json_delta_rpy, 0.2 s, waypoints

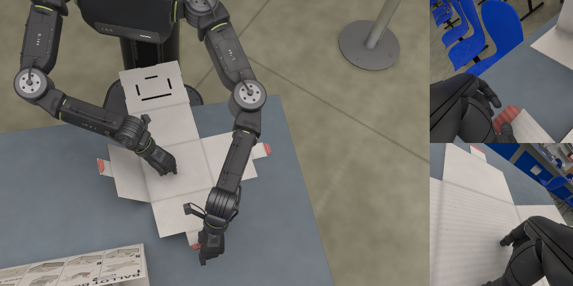R 444 174 14, 0 0 -100, 26 97 0, 41, tips 12 2 105, 12 75 107, 5 37 56, -8 35 50, -18 34 45. L 688 325 69, -13 -25 -96, -96 -22 19, 14, tips 14 -21 91, 14 -58 91, 5 -36 62, -8 -34 56, -18 -33 50. Base. Camera 1067 343 1489, -44 -2 -90, -16 98 6

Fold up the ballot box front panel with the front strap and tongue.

{"right": {"position": {"x": 0.5, "y": -2.8, "z": -13.5}, "grip": 0.49, "thumb": {"thumb_x": 0.8, "thumb_y": 0.4, "thumb_z": 0.3}, "index": {"index_x": 0.7, "index_y": 0.5, "index_z": -1.0}, "middle": {"middle_x": 0.0, "middle_y": 0.3, "middle_z": 0.4}, "ring": {"ring_x": -0.1, "ring_y": 0.0, "ring_z": 0.2}, "little": {"little_x": 0.2, "little_y": 0.0, "little_z": 0.5}}, "left": {"position": {"x": -3.4, "y": -1.1, "z": -17.2}, "rotation": {"roll": 0.1, "pitch": 0.0, "yaw": 0.1}, "thumb": {"thumb_x": 0.0, "thumb_y": 0.1, "thumb_z": 0.0}, "index": {"index_x": -0.2, "index_y": 0.8, "index_z": 0.6}, "middle": {"middle_x": 0.0, "middle_y": -0.8, "middle_z": -0.4}, "ring": {"ring_x": 0.0, "ring_y": -0.1, "ring_z": 0.0}, "little": {"little_x": 0.2, "little_y": 0.0, "little_z": 0.2}}}
